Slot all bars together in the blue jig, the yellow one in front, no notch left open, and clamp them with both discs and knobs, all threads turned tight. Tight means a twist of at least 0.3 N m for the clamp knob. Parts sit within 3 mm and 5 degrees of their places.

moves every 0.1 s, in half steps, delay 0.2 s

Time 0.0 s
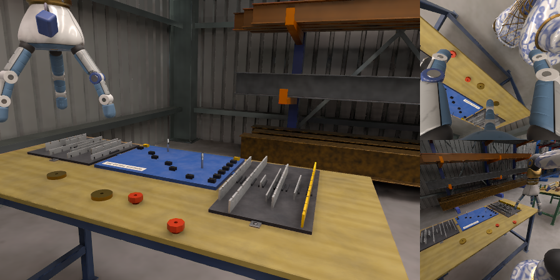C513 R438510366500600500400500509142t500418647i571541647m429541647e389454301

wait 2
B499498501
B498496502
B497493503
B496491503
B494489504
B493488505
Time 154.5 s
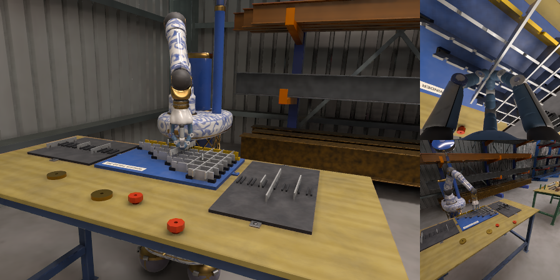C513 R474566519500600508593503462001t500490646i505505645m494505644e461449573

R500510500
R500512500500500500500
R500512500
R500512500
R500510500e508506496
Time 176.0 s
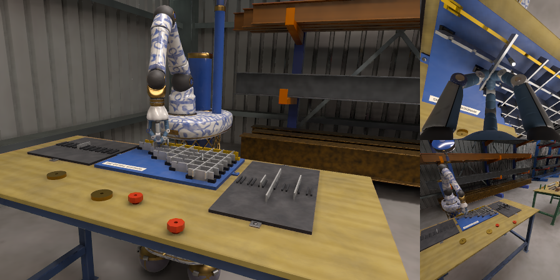C513 R447568541502600504593500462000t500491645i505505644m495505643e447439588

R500510500
R500510500
R499510502
R499508502
R500506500
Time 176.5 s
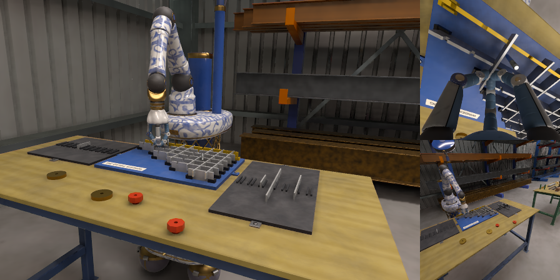C513 R447571541502600504593500462000t500491645i505505644m495505643e446441585

hold
hold
Rt500518489i480487484m519488485
R503500500t500506497i493495496m507495496
Rt500499500i501500500m499500500
Rt500499500i501501500m499501500
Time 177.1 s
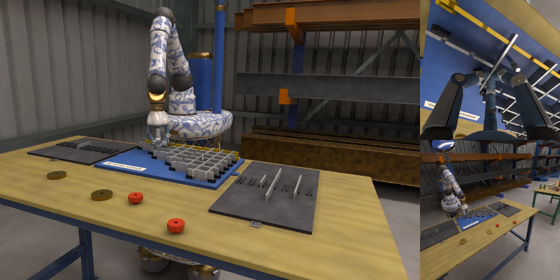C513 R447572541502600504593500462000t500490645i505505644m495505644e446442584

R500498500t500499499i502501500m499501500
Rt500499499i502502500m498502500
R500494500t500498499i503502500m498502500
R500490500t500498499
R500484500t500499500
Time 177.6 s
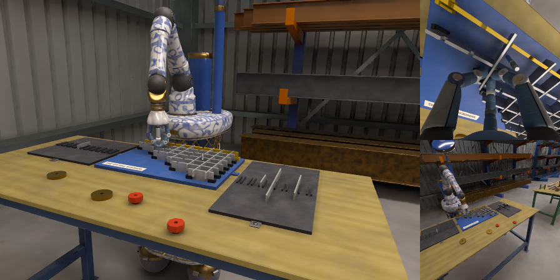C513 R447572541502600504593500462006t500486645i508506644m492507644e446441584

R499476502t500498501i504501501m496501501
R493466502t500498501i504501502m495501502
R482460504t500498501i504501502m495501502
R458466509i503501502m496501502
R435476514i502501501
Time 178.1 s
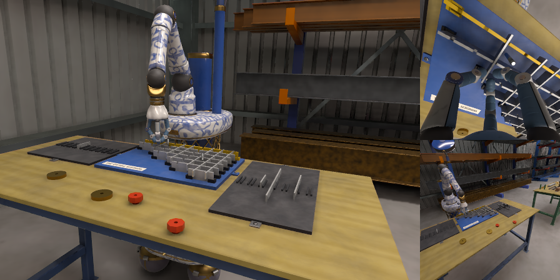C513 R446565541501600504593500462014t500484646i512508645m488508645e447439588

R411486518499500502500
R394494521497500500500t500499500i501500500
R385500524
R382502524499500502500
R382500524
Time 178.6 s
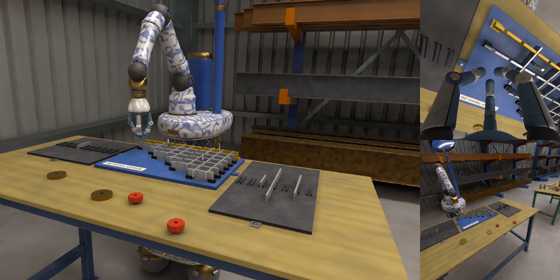C513 R424561546502600503593499462018t500483646i515509647m486509647e440437595

R382500524499502502500
R379502524496502502500e453518510
R382502524
R385502524
R388504523499500502500
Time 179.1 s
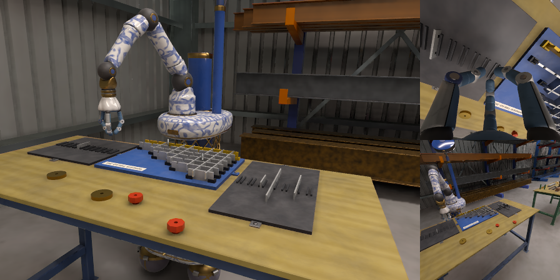C513 R391561552501600501592499462018t500482646i515509647m485509647e426441599

R402512521
R420518517498500503500
R446526509
R469532504499500502500
R488526503
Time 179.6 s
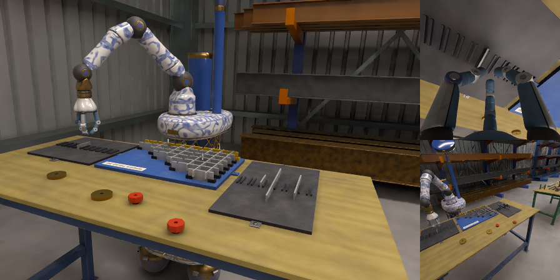C513 R365564557501600500592499462018t500482646i515509647m485509647e412449601

R497516500
R500508500
R501504498
hold
R502500501
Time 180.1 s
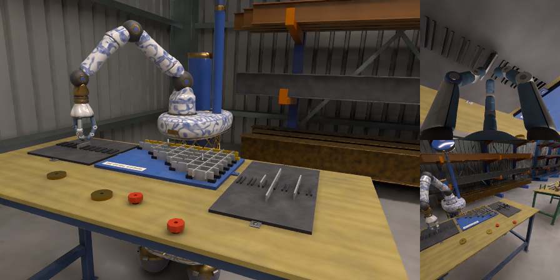C513 R362570557501600499592499462018t500482646i515509647m485509647e407454600

hold
R500500500
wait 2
R500508500
R499516502
R497520500
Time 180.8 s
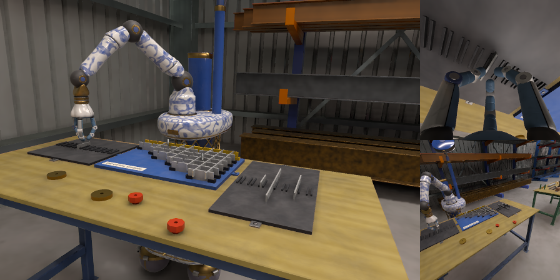C513 R362570557500600499592499462018t500482646i515509647m485509647e407454599

R497518500
R500516500
R500514500
R500510500
R500506500
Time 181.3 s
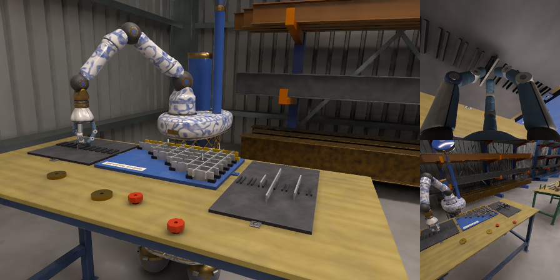C513 R362575557501600499592499462018t500482646i515509647m485509647e406456598

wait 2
R500500500
hold
Rt500502500i497498500m502498500
R500500500t500504500i495497500m504497500
R500502500t500504500
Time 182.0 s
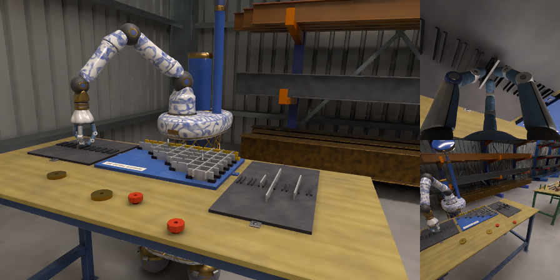C513 R362576557500600499592499462018t500482646i515509647m485509647e405457598

Rt500504500i495497500m505497500
Rt500504500
Rt500501500i499500500m501500500
Rt500511494i486492490m514492490
Rt500520487i474485479m526485479
Rt500522485i474484477m526484477
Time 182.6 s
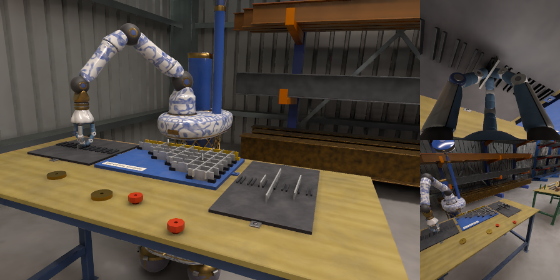C513 R362576557500600499592499462007t500487647i509505647m490505647e405457598

R500496500t500522486i475484478m525485478
R500492500t500524484i473483475m527484475
R500484500t500525483i471482473m529483473
R502476501i471482472
R507462500
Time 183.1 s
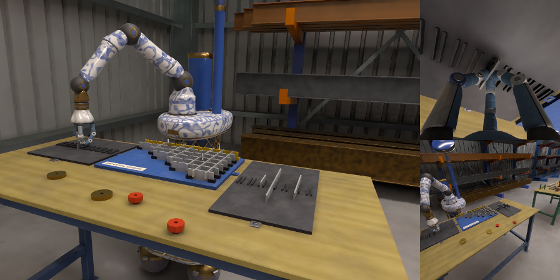C513 R362576557500600499592499462000t500490645i505504644m495504644e406456598

R518452499
R544454498
R572464497
R598476496
R616484495
